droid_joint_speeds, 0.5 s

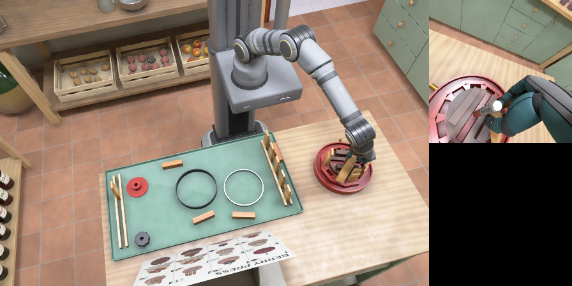R joints -21 45 -3 70 24 60 -53, 517 222 121, -28 -21 -94, 41 85 -32, 11, tips 13 24 104, 12 57 105, 5 37 59. Torso joints 585. Base. Camera 941 -304 1128, -51 8 -85, 24 97 -5

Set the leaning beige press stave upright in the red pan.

[0.04, -0.07, -0.01, -0.02, -0.01, 0.10, 0.00, 1.00, 0.000, 0.000, 0.000, 0.000, 0.000, 0.000, 0.000, 0.000, -0.006, 0.000, 0.000, 0.000, 0.000]
